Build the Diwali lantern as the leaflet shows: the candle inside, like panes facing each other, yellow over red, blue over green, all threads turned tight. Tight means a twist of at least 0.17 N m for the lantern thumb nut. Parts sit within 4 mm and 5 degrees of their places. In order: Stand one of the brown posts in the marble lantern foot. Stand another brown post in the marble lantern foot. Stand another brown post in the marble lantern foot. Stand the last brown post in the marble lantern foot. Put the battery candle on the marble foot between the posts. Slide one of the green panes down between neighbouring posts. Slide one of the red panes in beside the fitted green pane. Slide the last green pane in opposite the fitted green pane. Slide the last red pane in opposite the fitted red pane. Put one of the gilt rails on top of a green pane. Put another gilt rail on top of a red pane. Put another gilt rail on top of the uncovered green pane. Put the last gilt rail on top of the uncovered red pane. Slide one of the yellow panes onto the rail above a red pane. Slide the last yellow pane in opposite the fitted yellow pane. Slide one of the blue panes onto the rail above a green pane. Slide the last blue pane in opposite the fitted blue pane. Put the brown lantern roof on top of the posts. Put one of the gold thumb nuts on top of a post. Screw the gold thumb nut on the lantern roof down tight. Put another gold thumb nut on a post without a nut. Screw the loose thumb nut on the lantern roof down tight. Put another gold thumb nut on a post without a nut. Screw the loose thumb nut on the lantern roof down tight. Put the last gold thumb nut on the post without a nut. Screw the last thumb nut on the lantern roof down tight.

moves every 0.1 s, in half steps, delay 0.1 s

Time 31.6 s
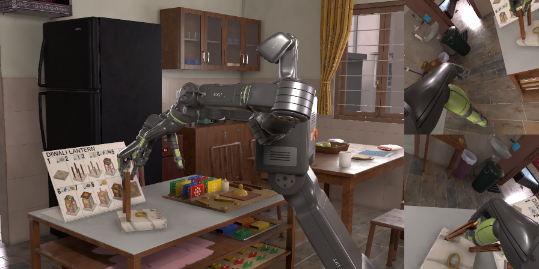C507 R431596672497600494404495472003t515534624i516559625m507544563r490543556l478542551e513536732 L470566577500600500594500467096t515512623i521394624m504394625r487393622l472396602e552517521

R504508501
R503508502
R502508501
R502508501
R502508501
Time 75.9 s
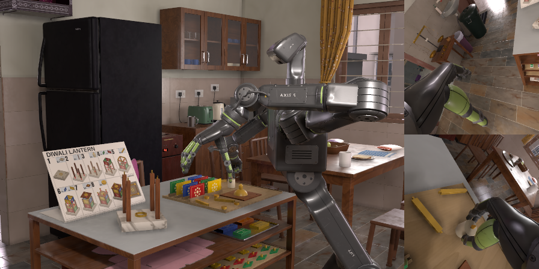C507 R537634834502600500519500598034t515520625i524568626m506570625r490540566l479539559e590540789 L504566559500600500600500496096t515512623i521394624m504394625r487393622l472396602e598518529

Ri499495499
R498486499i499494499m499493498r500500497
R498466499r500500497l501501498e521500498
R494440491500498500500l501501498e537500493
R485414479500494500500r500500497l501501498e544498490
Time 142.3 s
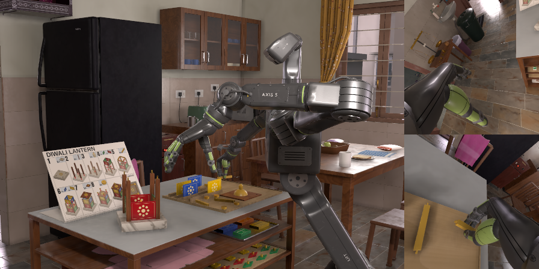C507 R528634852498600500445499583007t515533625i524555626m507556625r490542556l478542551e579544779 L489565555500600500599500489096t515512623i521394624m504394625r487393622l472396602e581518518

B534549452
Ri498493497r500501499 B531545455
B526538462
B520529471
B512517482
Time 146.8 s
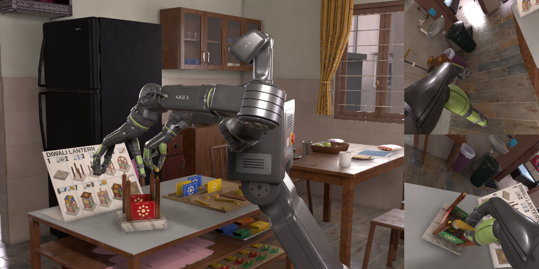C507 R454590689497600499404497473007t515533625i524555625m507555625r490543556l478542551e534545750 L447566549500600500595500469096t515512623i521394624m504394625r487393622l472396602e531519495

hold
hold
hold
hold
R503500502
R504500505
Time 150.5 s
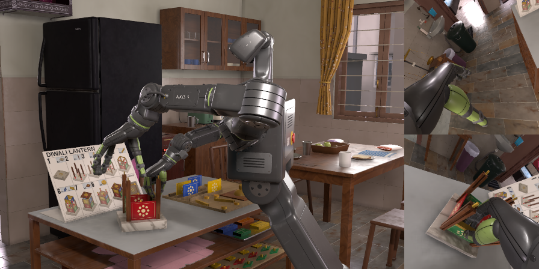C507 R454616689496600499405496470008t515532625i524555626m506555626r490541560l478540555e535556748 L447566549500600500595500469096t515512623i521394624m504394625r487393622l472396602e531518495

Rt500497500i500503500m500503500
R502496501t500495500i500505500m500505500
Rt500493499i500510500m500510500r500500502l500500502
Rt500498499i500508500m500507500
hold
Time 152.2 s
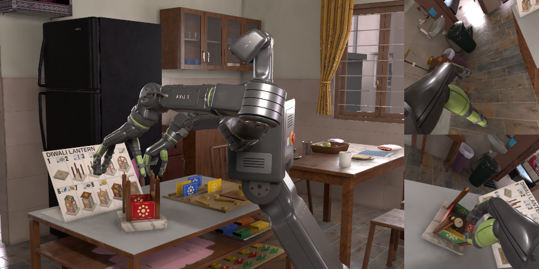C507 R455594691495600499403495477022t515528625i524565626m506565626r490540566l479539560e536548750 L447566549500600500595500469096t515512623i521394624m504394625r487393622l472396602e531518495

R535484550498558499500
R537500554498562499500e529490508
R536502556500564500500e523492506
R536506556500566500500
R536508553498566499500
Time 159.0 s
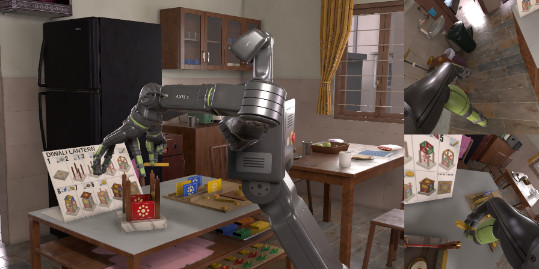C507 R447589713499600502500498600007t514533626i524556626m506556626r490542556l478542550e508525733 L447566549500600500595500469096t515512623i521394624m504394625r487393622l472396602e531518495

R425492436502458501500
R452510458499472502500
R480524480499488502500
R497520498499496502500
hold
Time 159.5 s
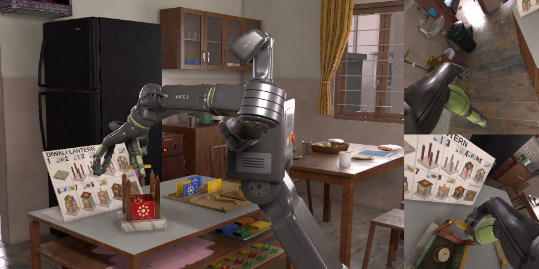C507 R433590700499600502474498596007t514533626i524556626m506556626r490542556l478542550e498525723 L447566549500600500595500469096t515512623i521394624m504394625r487393622l472396602e531518495

R503500502
hold
R503500500
R502510501502500501500
R502518504503500502500
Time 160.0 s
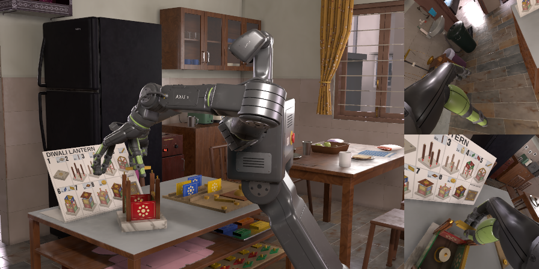C507 R433591700499600502473498596007t514533626i524556626m506556626r490542556l478542550e498526723 L447566549500600500595500469096t515512623i521394624m504394625r487393622l472396602e531518495

R502520504
R502516501
R502514501
R503512502
R504508501
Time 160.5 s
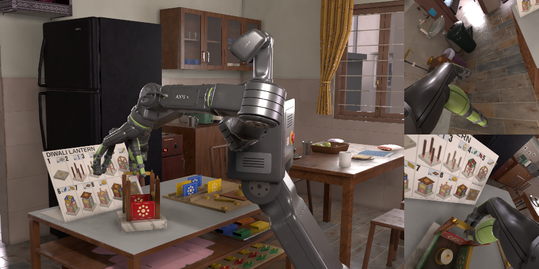C507 R433596701498600503474496596007t514533626i524555626m506556626r490542556l478542550e497529722 L447566549500600500595500469096t515512623i521394624m504394625r487393622l472396602e531518495

hold
hold
hold
R502514501t502511497i499495498m500495497r499501500l500500501
R502530501t502510497e490512490
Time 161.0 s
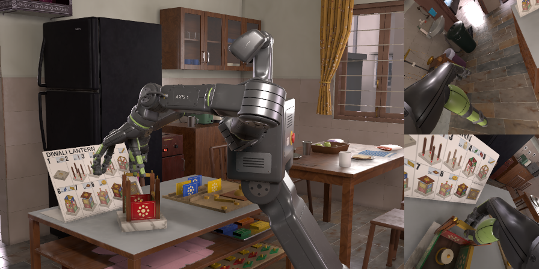C507 R433598701498600503474496596008t514533626i524556626m506556626r490542556l478542550e497529722 L447566549500600500595500469096t515512623i521394624m504394625r487393622l472396602e531518495

R502544501503502500500m500496498r500500501l500500502
R502548501t501509497r500499502l501499502
R503546500t501509498i499496499
R502538501r500499502
R503532502l500500501
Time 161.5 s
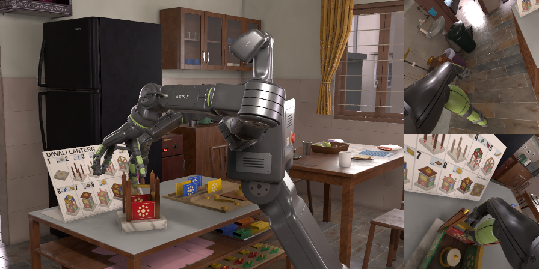C507 R432610701498600505474495597008t515533625i524556626m507556626r490542558l478541553e495535720 L447566549500600500595500469096t515512623i521394624m504394625r487393622l472396602e531518495

R504528501
R503522500t501508498i499495498r500500501
R502514501l501500501
hold
hold
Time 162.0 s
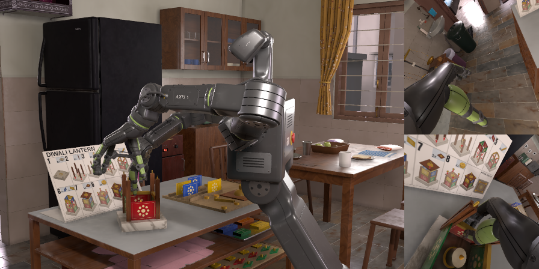C507 R432616701498600505474495597008t515533626i524556626m507556626r490541560l479541554e494540720 L447566549500600500595500469096t515512623i521394624m504394625r487393622l472396602e531518495

hold
Rt501504499i500498499m500498499
R502496501t500501500i500500501m500499500
Rt500498500i500502500m500502500
R502494501t500496500i500504500m500504500
R503476500t500492499i500511499m500510499r500500501l500499501e503480502
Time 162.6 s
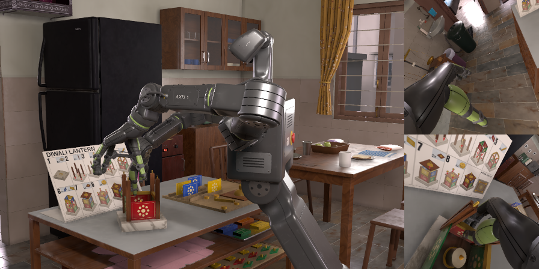C507 R432616701498600505474495597011t515531626i524557626m507557626r490541560l479541554e494540720 L447566549500600500595500469096t515512623i521394624m504394625r487393622l472396602e531518495

R503450500t500495499i500509500m500508500r500499503e503466502
R502418501t500499499r500498503l500500502e508452506
R505400506i500501499r500498503l500500502
R516420529500506500500r500500502
R529462558498514499500t500501500i500499500r500500502l500500502
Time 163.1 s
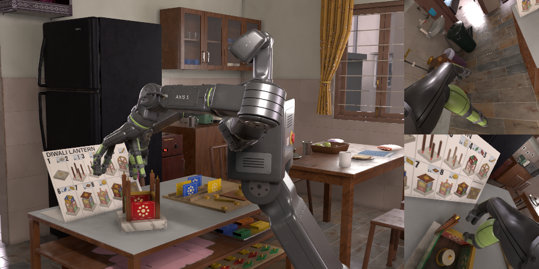C507 R433598702498600505475495597024t515527625i524566625m507566626r490539564l478540557e497530721 L447566549500600500595500469096t515512623i521394624m504394625r487393622l472396602e531518495

R546512583497522500500t500501500
R558548597497526500500r500500502e549520555
R574562596497526500500l500500501e553520553
R583560587497524500500
R595558576498524499500
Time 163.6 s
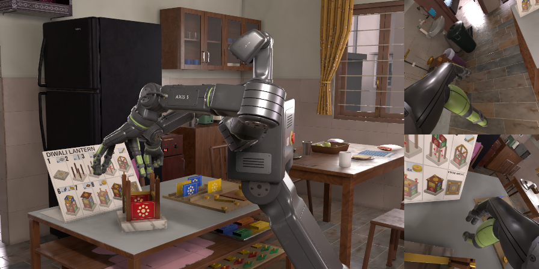C507 R448606724498600503496497600022t515528625i524565626m507566626r490540566l478540559e509531735 L447566549500600500595500469096t515512623i521394624m504394625r487393622l472396602e531518495

R603556569498524499500l501499501
R607552560499524502500
R613552552497524500500e578520539
R617550543498522499500
R619548537498520499500e594530531
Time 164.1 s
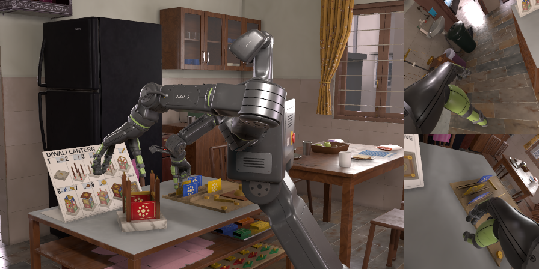C507 R476621741498600501518499598022t515528625i524565626m507566626r490540566l479539560e529538748 L447566549500600500595500469096t515512623i521394624m504394625r487393622l472396602e531518495

R617544533498518499500
R610538528498518499500
R585530519500514500500e570520509
R556520511500508500500e549518504
R526508504
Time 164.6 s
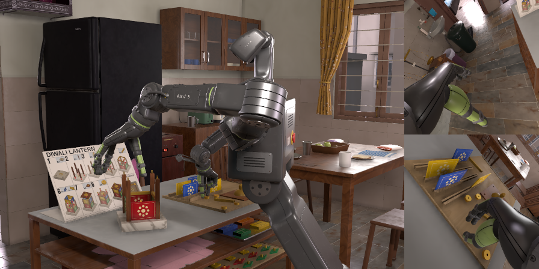C507 R503632749499600500533500594022t515528625i524565626m507566626r490540566l479539560e553545754 L448566549500600500595500469096t515512623i521394624m504394625r487393622l472396602e531518495

R506502502
hold
hold
hold
hold
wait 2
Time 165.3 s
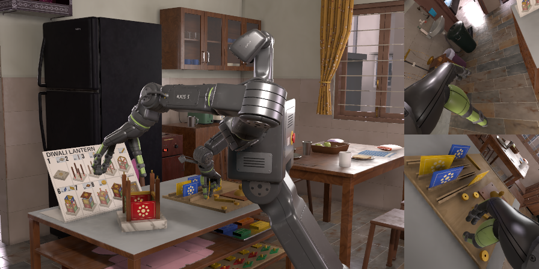C507 R505633749499600500533500594022t515528625i524565626m507566626r490540566l479539560e556546754 L448566549500600500595500469096t515512623i521394624m504394625r487393622l472396602e531518495

R498498499
hold
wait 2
B498496500
B493485500
B486471499
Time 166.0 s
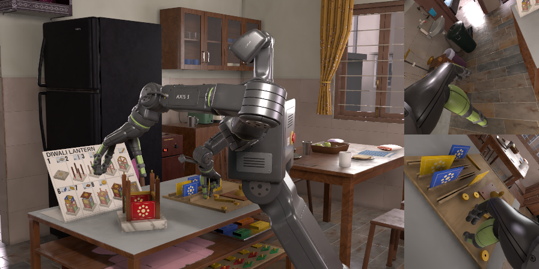C507 R505633749499600500533500594022t515528625i524565626m507566626r490540566l479539560e556546754 L448566549500600500595500469096t515512623i521394624m504394625r487393622l472396602e531518495

B481462499
B479459499
B482465499
B489477499
hold
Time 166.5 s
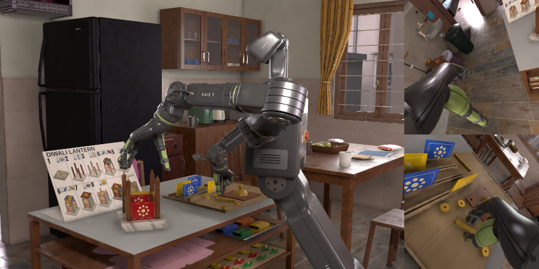C507 R522633766498600499534501594022t515528625i524565626m507566626r490540566l479539560e571546769 L464565566499600499595500469096t515512623i521394624m504394625r487393622l472396602e545518510

hold
hold
hold
hold
R510502507
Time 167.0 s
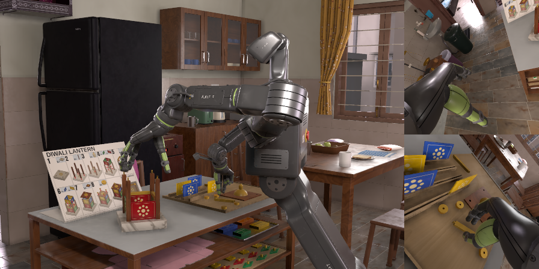C507 R521632765499600500534500594022t515528625i524565626m507566626r490540566l479539560e572546770 L462567565500600500595500469096t515512623i521394624m504394625r487393622l472396602e546518511

hold
hold
hold
hold
R498508499
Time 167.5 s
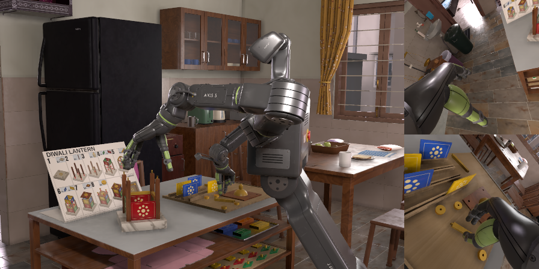C507 R522633766499600500534500594022t515528625i524565626m507566626r490540566l479539560e572546771 L464566566500600500595500469096t515512623i521394624m504394625r487393622l472396602e546518511

R498520499
R500526500
R500526500
R500524500
R501522498
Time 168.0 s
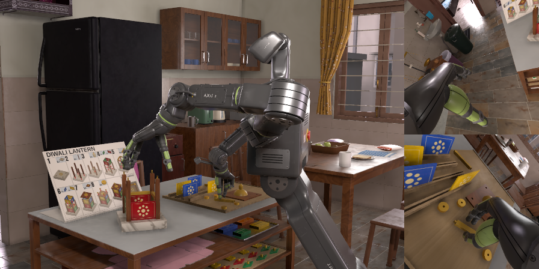C507 R521638766499600500534500594022t515528625i524565626m507566626r490540566l479539560e570548770 L464566566500600500595500469096t515512623i521394624m504394625r487393622l472396602e546518511

R501512498
R500504500
hold
hold
Rt500506500i500494500m500494500
hold
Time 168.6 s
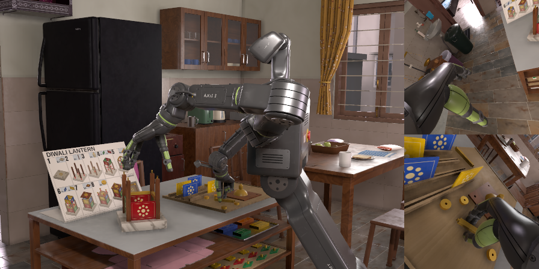C507 R521641766499600500534500594022t515528625i524565626m507566626r490540566l479539560e568549770 L464566566500600500595500469096t515512623i521394624m504394625r487393622l472396602e546518511

Ri500493500m500494500
Rt500506500i500493500m500494500
Rt501506500i500493500m500494500
Rt500501499m500494499
Rt501506498i499496498m499498498
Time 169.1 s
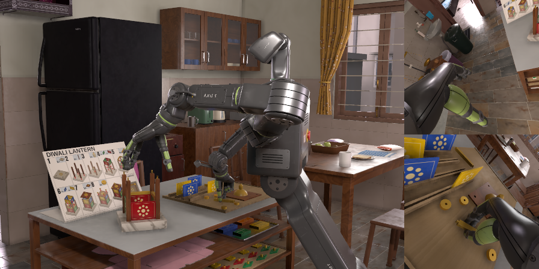C507 R521641766499600500534500594009t515533625i524557627m507558626r490540566l479539560e568549770 L464566566500600500595500469096t515512623i521394624m504394625r487393622l472396602e546518511

Rt501511496i498495497m499497497r500500498l500500498
R501498498t501513496r500500497
R501482498l501500497
R498458499t502510497r500500497
R493426493500494500500i499494498m500495498r500500497l501501497
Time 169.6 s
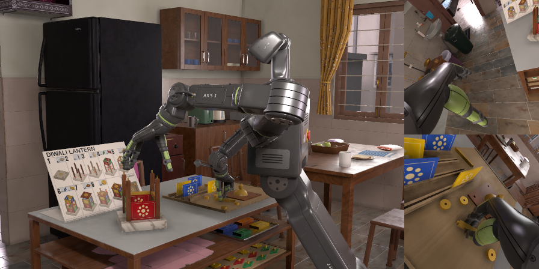C507 R521640766499600500534500594008t514534624i524556626m506558625r490540564l479539558e569549770 L463566566500600500595500469096t515512623i521394624m504394625r487393622l472396602e546518511

R482404484500486500500
R455408460500470500500r500500497l500500498e487468501
R428422436500454500500r500500497l500500498e452470498
R414428425503444500500e437478494
R413432422503442500500r500501498l500501498e434476489
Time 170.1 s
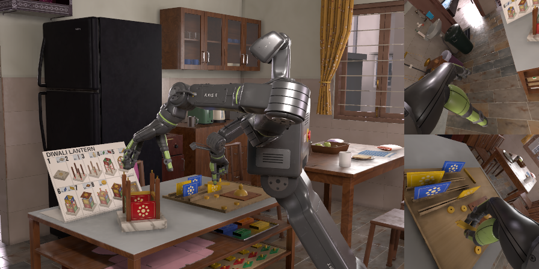C507 R512618757498600500513500599008t515534624i524556626m507557625r490539560l479540554e568542770 L464566566500600500595500469096t515512623i521394624m504394625r487393622l472396602e546518511

R411436421500442500500
R411440421499442502500
R410444420499440502500r499501499l500501499
R410448420499438502500
R409452417500438500500e440468474
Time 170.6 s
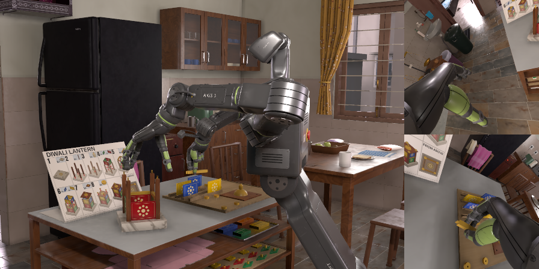C507 R488601735498600501458499591008t515534624i524556626m507557625r490540558l479541552e550535766 L463566566500600500595500469096t515512623i521394624m504394625r487393622l472396602e546518511

R408456416499438502500r500501499e441470469
R405462416500436503500e443476466
R405468416500436503500e444484465
R406474415499436502500e445490463
R405478414499434502500r500501499e443492456
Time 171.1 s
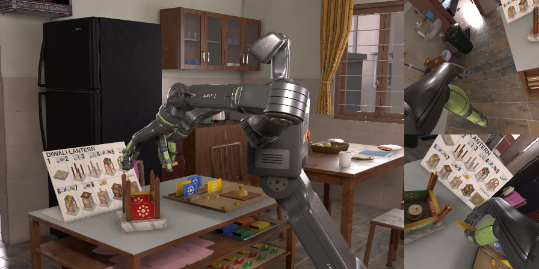C507 R462590712498600501414498551008t515534624i524556626m507557625r490542557l478542551e534528757 L463566566500600500595500469096t515512623i521394624m504394625r487393622l472396602e546518511

R403486415499434502500
R403490415499434502500
R407496418498436503500
R417502427498444503500
R444518455498464503500
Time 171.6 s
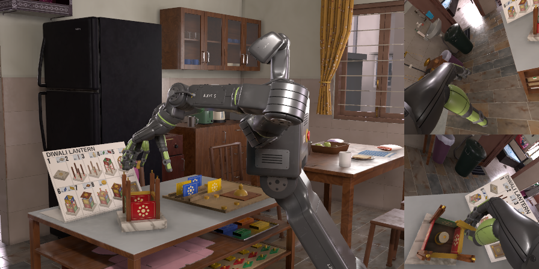C507 R436586688498600500400498492008t515534624i524556626m507557625r490542556l478542551e517529743 L463566566500600500595500469096t515512623i521394624m504394625r487393622l472396602e546518511

R475530480499482502500e479520475
R495524496499494502500
hold
hold
hold
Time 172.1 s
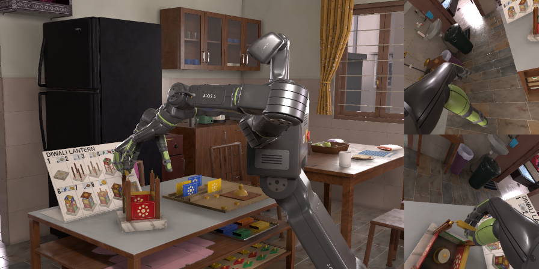C507 R428591681497600499404497474008t515534624i524556626m507557625r490542556l478542551e511533736 L463566566500600500595500469096t515512623i521394624m504394625r487393622l472396602e547518511

hold
hold
R503498502
R505498504
hold
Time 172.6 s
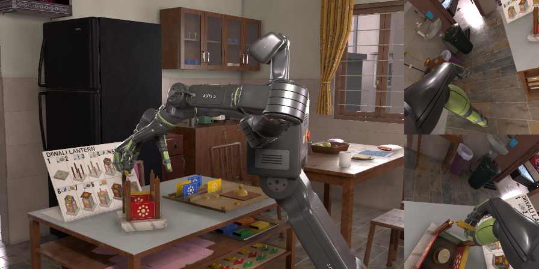C507 R427591681497600499403497474008t515534624i524556626m507557625r490542556l478542551e511533736 L463566566500600500595500469096t515512623i521394624m504394625r487393622l472396602e546518511

hold
hold
R503508500
R506516499501502498500
R506518499
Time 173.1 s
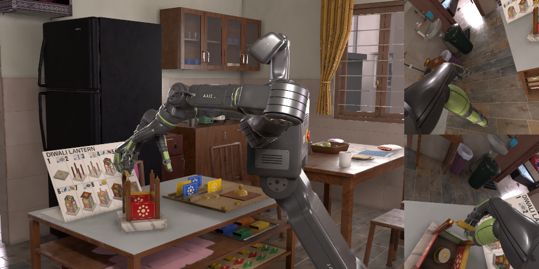C507 R428593681497600499403497474008t515534624i524556626m507557625r490542556l478542551e512534737 L463566566500600500595500469096t515512623i521394624m504394625r487393622l472396602e546518511

R504516501
R503514502
R502510501498500499500
R502506501
R502500501500500500500
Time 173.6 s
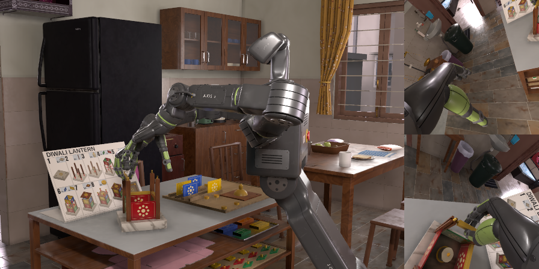C507 R428597681499600499403498475008t515534624i524556626m507557625r490542556l478542551e511536736 L463566566500600500595500469096t515512623i521394624m504394625r487393622l472396602e546518511

R503498502
hold
R503500502t501509498m500497499
R503508500500502500500t501508498
R503522500500504500500i499495498r500500501l500500501
R503538500t501507498i499496499r500500502
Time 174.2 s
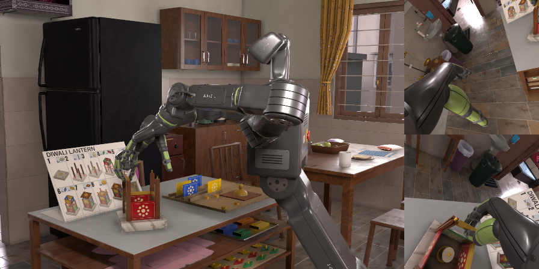C507 R428599681499600499403499476008t514534624i524556626m507558625r490542556l478542551e511537736 L463566566500600500595500469096t515512623i521394624m504394625r487393622l472396602e546518511

R503548502m499497499l500499502
R503548502r500500502
R502542501e494516491
R503536500t501506498r500499501l501500501e496514492
R502530501r500499501
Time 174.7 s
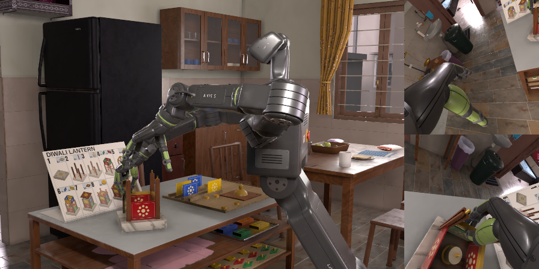C507 R428611681499600499403499477008t514534624i524556626m506558626r490542559l478541553e510543735 L463566566500600500595500469096t515512623i521394624m504394625r487393622l472396602e546518511

R504524501m500498499
R503514502t501506499
R502506501
Rr500500501
hold
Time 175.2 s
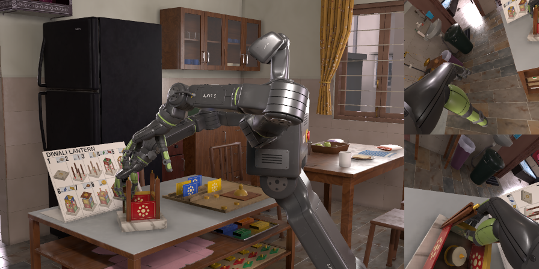C507 R428616681499600499403499477009t514533625i524556626m506558625r490541560l479541554e510546734 L463566566500600500595500469096t515512623i521394624m504394625r487393622l472396602e546518511

hold
Rt500503499i500498499m500499499
R503496502t500500499i500499500m500499500r500500499
Rt500498500i500502500m500502500
Rt500496500i500505500m500504500
Rt501493500i501511500m500508500r500500502l500499501
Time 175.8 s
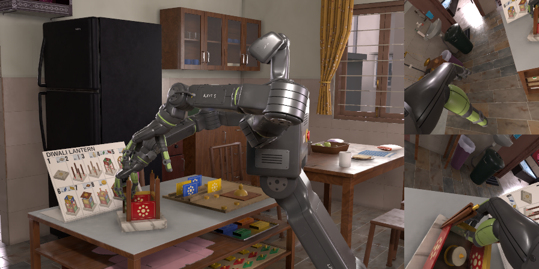C507 R428616681499600499403499477011t514532624i524557626m506559625r490541560l479541554e510546734 L463566566500600500595500469096t515512623i521394624m504394625r487393622l472396602e546518511

Rt501495500i500509500m500506500r500499503l500498503
Rt501499500i499505500r500498503
Rr500499503l501499503
Ri499499500l500500502
Rr500500502
R502486501r500500502l500500501
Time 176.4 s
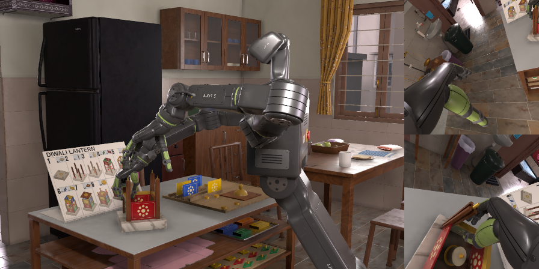C507 R428616681499600499403499477023t515528625i523566626m506565625r490540564l479539558e510546734 L463566566500600500595500469096t515512623i521394624m504394625r487393622l472396602e546518511

R502464501l500500501
R502432501
R503400500e504444508 Le500498500
R513394517500506500500e513436517
R529412546500520500500
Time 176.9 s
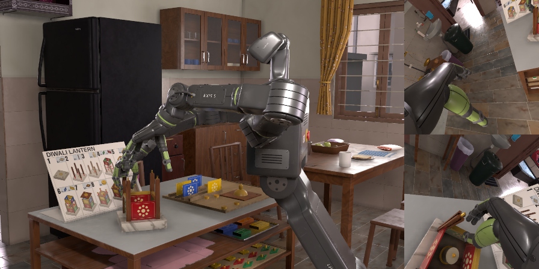C507 R428603681499600499403498477022t515528625i523565626m506565625r490540566l478539559e510539735 L463566566500600500595500469096t515512623i521394624m504394625r487393622l472396602e547518511

R545444577500532500500
R558470604500544500500
R565490619498550499500e568486566
R568496621498552499500e571490562
R568500621501552498500e570496553
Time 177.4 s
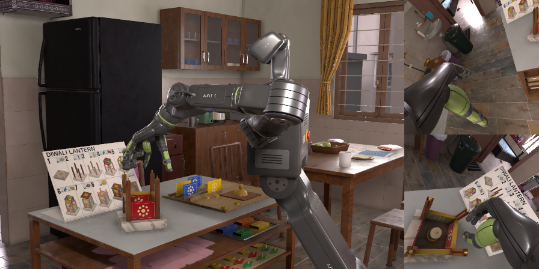C507 R440589702498600499400498509022t515528625i523565626m506565625r490540566l478539559e524530750 L463566566500600500595500469096t515512623i521394624m504394625r487393622l472396602e546518511

R568504618501552498500e570498546
R568504618500552497500e573500543
R568506621500552497500e567508536
R567512622501552498500e570510533
R568516621501552498500e563514526
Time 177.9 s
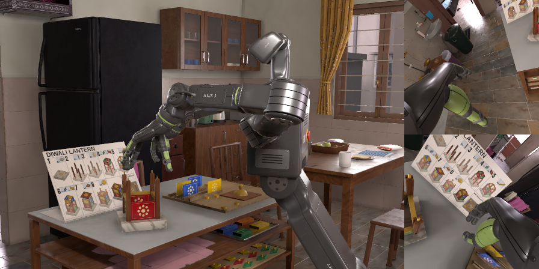C507 R458590735498600499416499555022t515528625i523565626m506565625r490540566l478539559e544530763 L463566566500600500595500469096t515512623i521394624m504394625r487393622l472396602e546518511

R568518618500552500500e565514522
R566520617500552500500e559512518
R566524617501552498500e549514514
R566524617501550498500e545514510
R566530617501550498500e541514508
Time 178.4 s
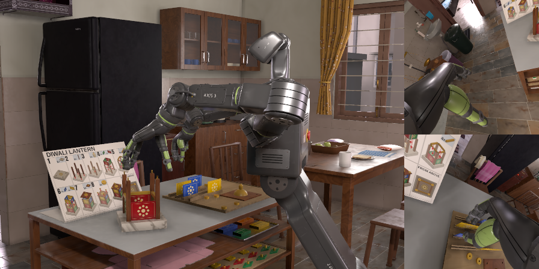C507 R475595767498600499452500588022t515528625i523565626m506565625r490540566l478539559e561534769 L463566566500600500595500469096t515512623i521394624m504394625r487393622l472396602e546518511

R564532616500550500500
R563534615500550500500
R564536613501550498500
R562538612501550498500
R562542612503548500500e491512499
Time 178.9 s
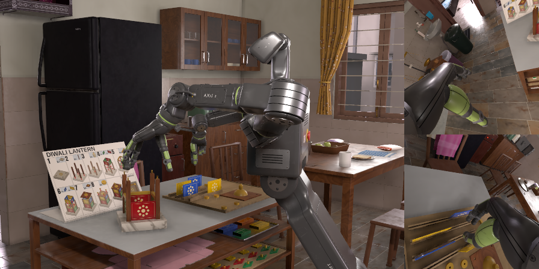C507 R493605799499600499498501600022t515528625i523565626m506565625r490540566l478539559e569538770 L464566566500600500595500469096t515512623i521394624m504394625r487393622l472396602e546518511

R561544611502548501500e478510499
R562546609500548500500
R556556597501544498500
R543572578503534500500
R526576549503522500500
